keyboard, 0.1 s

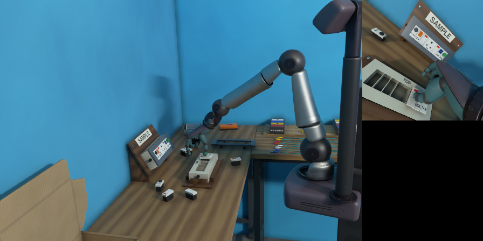R 32 585 1489, 0 100 0, -96 0 27, 36, tips 15 11 124, 15 81 126, 6 44 74, -10 40 65, -22 39 59. Base. Camera 1465, -2 28 96, 100 7 0

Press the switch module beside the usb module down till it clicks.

> d1 f6 x1
